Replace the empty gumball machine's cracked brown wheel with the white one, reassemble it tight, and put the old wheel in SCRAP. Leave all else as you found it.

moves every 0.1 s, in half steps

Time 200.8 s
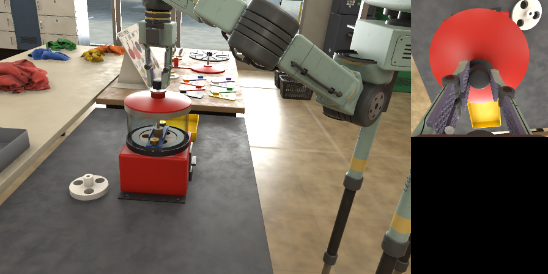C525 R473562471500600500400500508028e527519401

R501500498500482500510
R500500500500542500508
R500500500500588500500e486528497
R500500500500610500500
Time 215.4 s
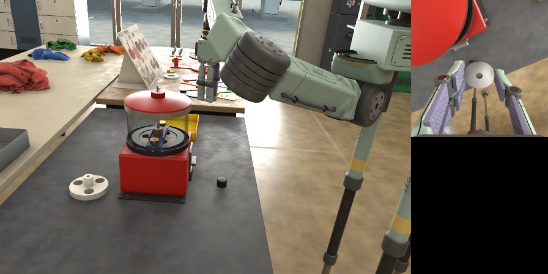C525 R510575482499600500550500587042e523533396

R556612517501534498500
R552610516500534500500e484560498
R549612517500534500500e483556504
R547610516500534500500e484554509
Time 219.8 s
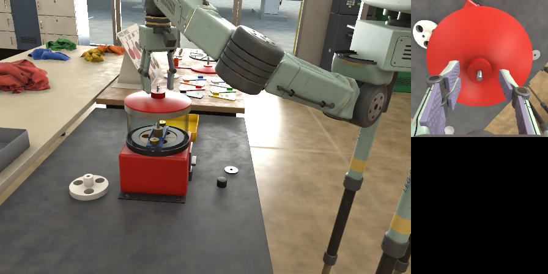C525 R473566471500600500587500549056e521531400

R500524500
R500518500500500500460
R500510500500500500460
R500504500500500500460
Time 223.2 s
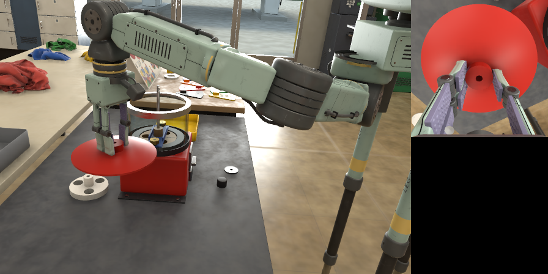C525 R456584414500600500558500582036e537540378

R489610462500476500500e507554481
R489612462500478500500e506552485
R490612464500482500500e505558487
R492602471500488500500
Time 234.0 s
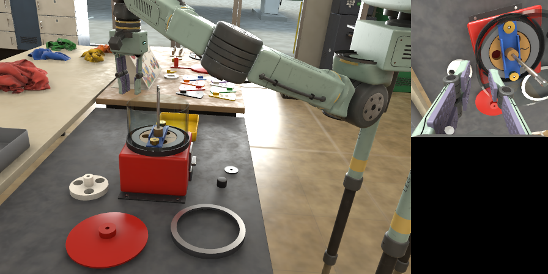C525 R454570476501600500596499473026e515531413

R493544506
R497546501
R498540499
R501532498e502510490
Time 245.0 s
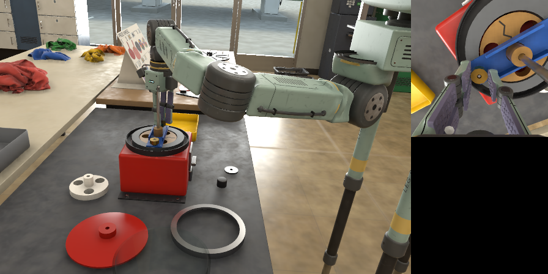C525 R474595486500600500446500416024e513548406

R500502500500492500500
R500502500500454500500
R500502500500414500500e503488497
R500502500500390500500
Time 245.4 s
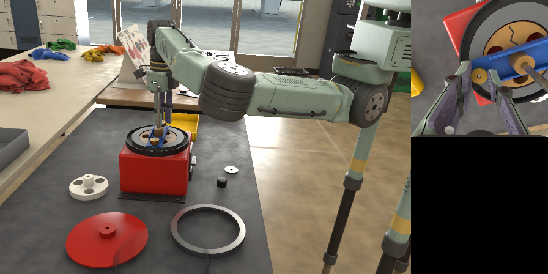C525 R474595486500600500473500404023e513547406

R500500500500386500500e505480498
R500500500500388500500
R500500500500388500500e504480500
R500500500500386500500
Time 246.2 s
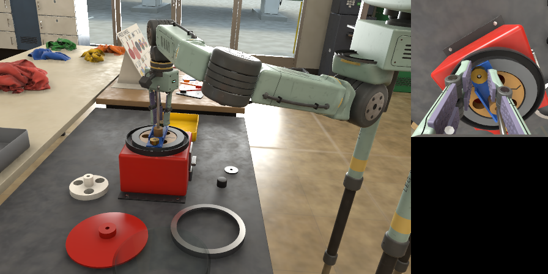C525 R474595487500600500585500447023e515541406

R500498500500586500500e497510501
R499498502499608502500
R498498499499612502500e495518502
R500498500500612500500e496518500
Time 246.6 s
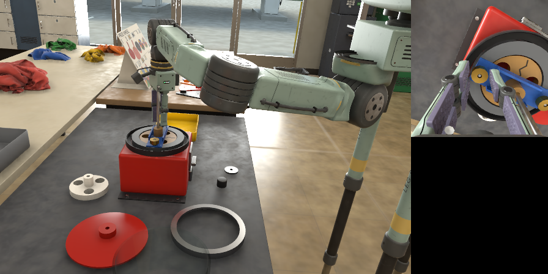C525 R474595487500600500531500405029e514544406

R500498500500610500500
R500500500500612500500e498514499
R500502500500606500487
R500502500500566500500
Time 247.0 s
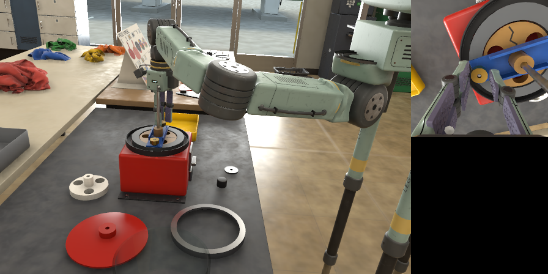C525 R474595486500600500464500407029e513547406

R500500500500518500500
R500500500500458500500e503488499
R500500500500414500500
R500500500500392500500e502484501
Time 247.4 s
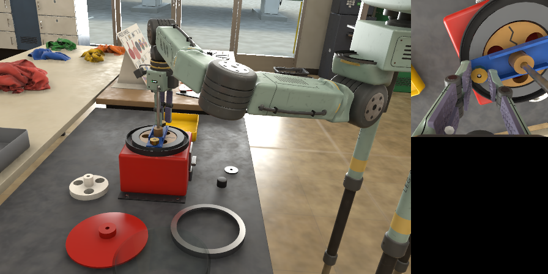C525 R474595486500600500473500404023e514546406

R500500500500386500490
R500500500500388500500e504480500
R500500500500390500500
R500500500500390500500e504480501
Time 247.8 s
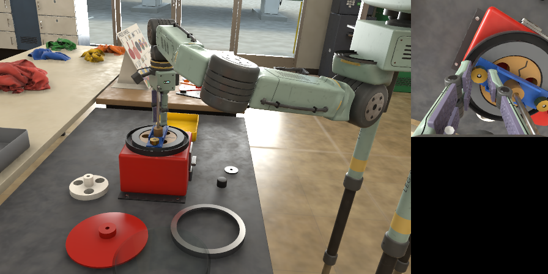C525 R474595486500600500543500410023e514543406

R500500500500396500500
R500502500500432500500e504482501
R500500500500482500510
R498500499500540500506
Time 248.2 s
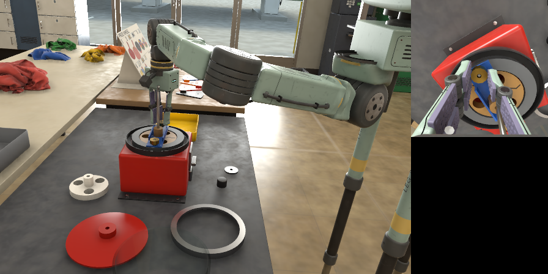C525 R474595486500600500585500447025e515540406

R500498500500586500500e496518500
R500498500500608500500
R499498502500614500500e496518500
R500500500500612500500
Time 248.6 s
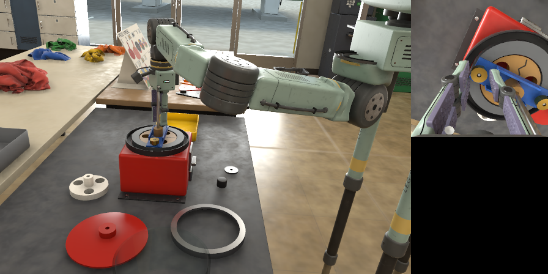C525 R474595486500600500532500405029e514544406

R500500500500610500500e498512499
R500504500500610500500
R500504500500604500487e497512501
R500502500500566500500
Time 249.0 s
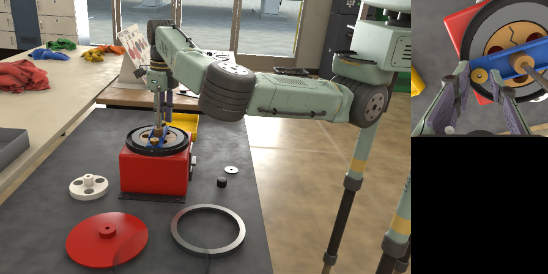C525 R474595487500600500456500410029e513547406

R500500500500518500500
R500500500500458500500
R500500500500414500500e503488499
R500500500500392500500
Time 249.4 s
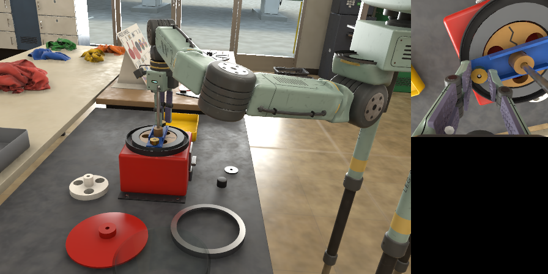C525 R474595486500600500464500407023e513547406

R500500500500386500490e505478498
R500500500500388500500
R500500500500386500500
R500500500500388500500e504482501
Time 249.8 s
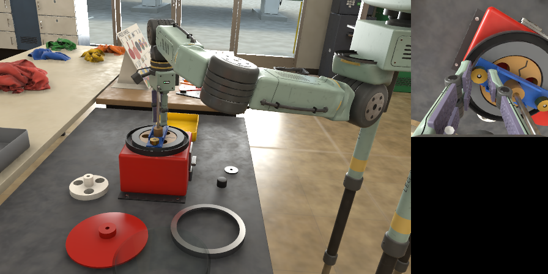C525 R474595486500600500542500409023e514544406

R500500500500394500500
R498500499500434500500
R498500499500484500510
R498500499500542500506e499498502
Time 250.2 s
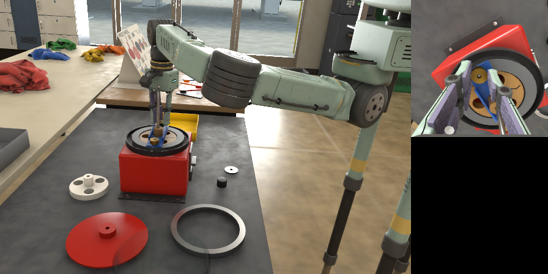C525 R474595486500600500585500447024e515541406

R500498500500586500500
R502496501500608500500
R499498502500612500500e496518500
R500502500500612500500
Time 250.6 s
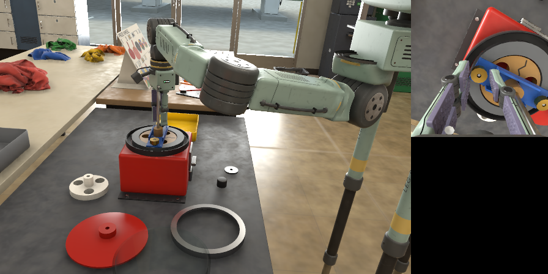C525 R474595487500600500532500405029e514544406

R500502500499612502500e498512499
R500502500499610502500
R500502500500604500500
R500502500500568500500e497510501
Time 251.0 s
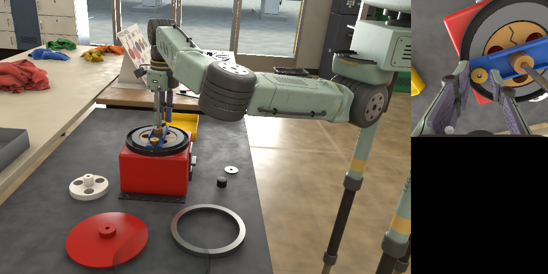C525 R474595487500600500456500410029e513548406

R500502500500528500500
hold
R500500500
R500500500500498500487
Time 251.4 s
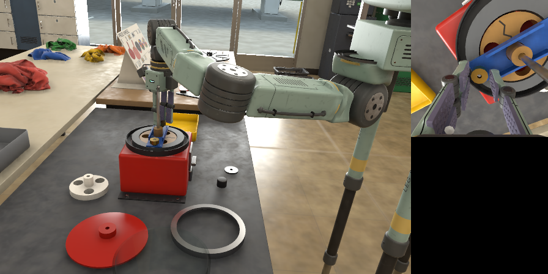C525 R474595487500600500445500416029e513548406

hold
R500500500500492500500
R500500500500454500500
R500500500500414500500e502486501
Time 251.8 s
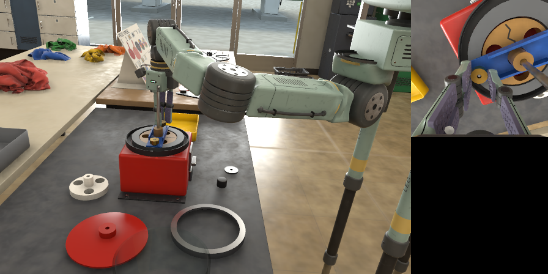C525 R474595486500600500465500406023e513548406

R500500500500392500500
R500500500500388500490e504480500
R500500500500388500500
R500500500500388500500e504480500
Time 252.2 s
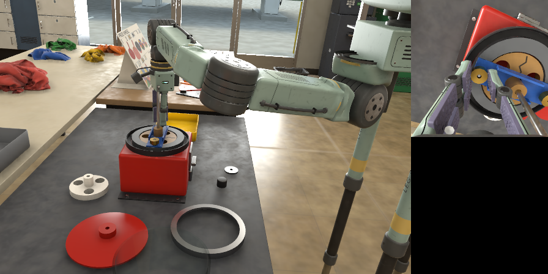C525 R474595486500600500533500406023e514544406

R500500500500388500500
R500500500500396500500e504480500
R500500500500434500500
R498500499500482500510
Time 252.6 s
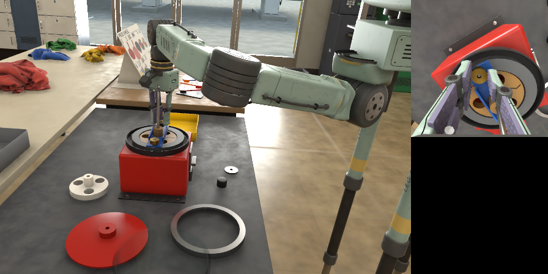C525 R474595487500600500585500448023e515541406

R498498499500540500506
R500498500500586500500e499512497
R501498503500608500500
R500498500500612500500e495518502
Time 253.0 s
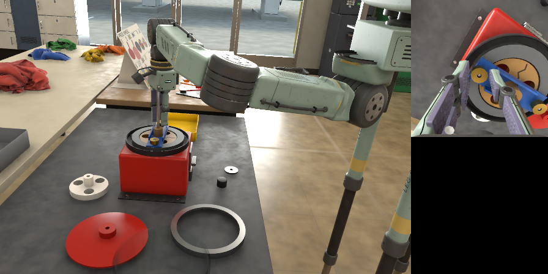C525 R474595487500600500541500409029e514543406

R500500500500610500500
R500500500500612500500e498512499
R502504501500614500500
R500502500500606500487e497512501
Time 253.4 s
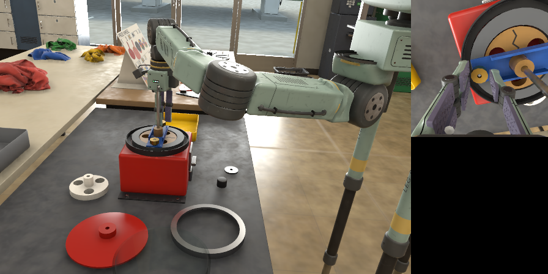C525 R474595487500600500464500407029e513547406

R500502500500566500500
R498500499500518500500
R500500500500458500500
R500500500500414500500e503488499
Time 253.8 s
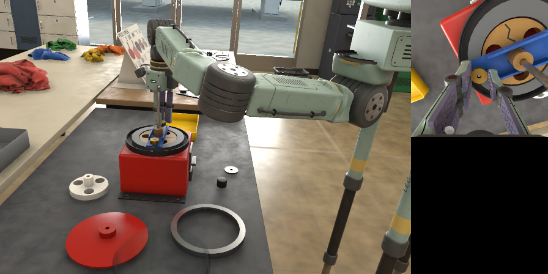C525 R474595486500600500465500406023e513548406

R500500500500392500500
R500500500500388500500e505480498
R500500500500388500490
R500500500500390500500e504480500
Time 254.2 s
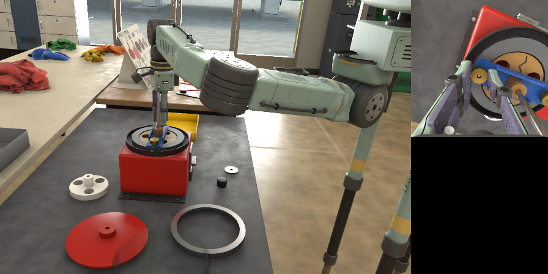C525 R474595486500600500532500405023e514544406

R500500500500388500500
R500500500500394500500e504480500
R500500500500434500500
R498500499500482500510
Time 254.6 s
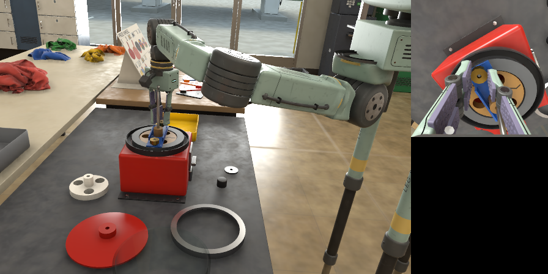C525 R474595487500600500585500448023e515541406

R498500499500542500506
R500498500500586500500e498512499
R501498503500608500500
R500498500500610500500e495518502
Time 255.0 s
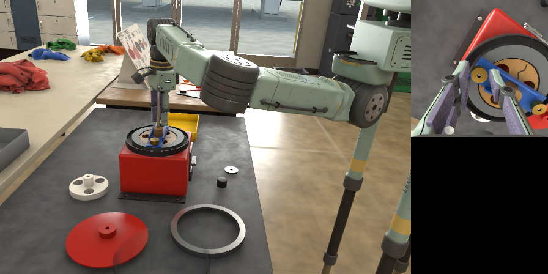C525 R474595487500600500542500409029e514543406

R500500500500612500500
R500500500499614502500e499512497
R500504500500610500500
R500502500500604500487e498512499
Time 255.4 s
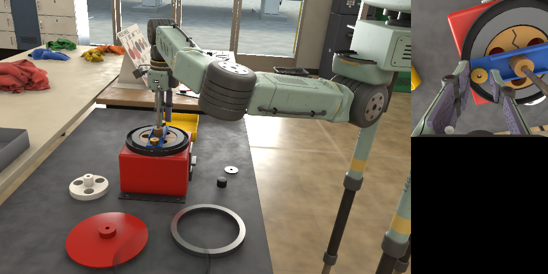C525 R474595487500600500464500407029e513547406

R500502500500566500500
R500500500500520500500
R500500500500458500500
R500500500500414500500e503488499
